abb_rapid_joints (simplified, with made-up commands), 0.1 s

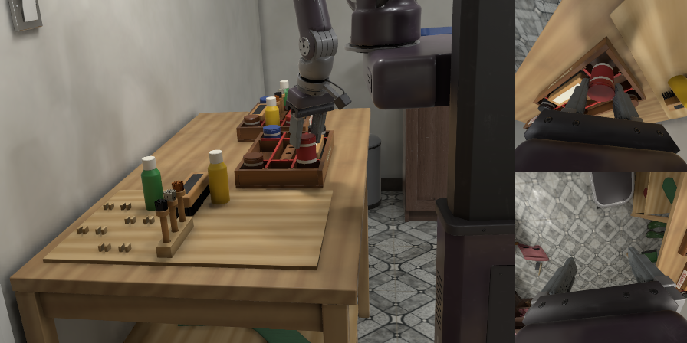R joints -7 -10 21 124 0 45 7, 312 -159 354, 0 0 -100, 0 100 0, 94. L joints 35 27 47 122 0 -33 0, 271 337 107, 24 17 -96, -57 82 0, 45. Torso joints 817. Base. Camera -994 297 480, 94 11 -33, 9 -99 -8
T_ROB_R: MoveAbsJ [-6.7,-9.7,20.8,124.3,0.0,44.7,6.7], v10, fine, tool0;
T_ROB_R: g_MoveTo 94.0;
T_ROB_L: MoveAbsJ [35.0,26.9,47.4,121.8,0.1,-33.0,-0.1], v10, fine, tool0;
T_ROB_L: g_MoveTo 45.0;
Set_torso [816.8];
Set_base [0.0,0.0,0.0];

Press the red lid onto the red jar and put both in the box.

T_ROB_L: MoveAbsJ [35.3,27.1,47.4,121.6,-0.1,-33.0,-0.3], v20, fine, tool0;
T_ROB_L: g_MoveTo 35.4;
